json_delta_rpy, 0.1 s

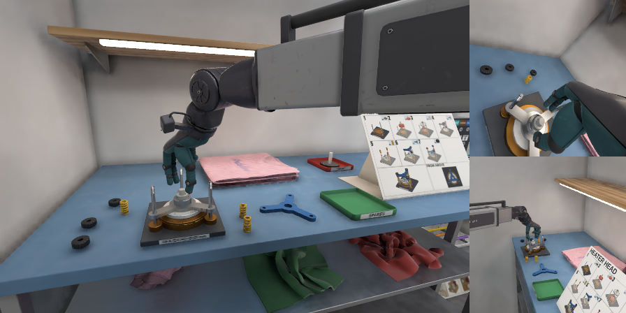R 547 457 101, 1 -1 -100, 83 56 0, 50, tips 15 14 122, 23 78 123, 6 78 123, -8 29 69, -17 31 60. Base. Camera 72 425 291, 95 -18 -26, -18 -98 2

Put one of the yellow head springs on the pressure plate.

{"arm": {"position": {"x": -0.7, "y": -1.7, "z": 12.7}, "rotation": {"roll": 0.0, "pitch": 0.0, "yaw": -1.0}, "grip": 0.52, "ring": {"ring_x": 0.1, "ring_y": 0.4, "ring_z": 1.1}, "little": {"little_x": 0.3, "little_y": 0.1, "little_z": 2.3}}}
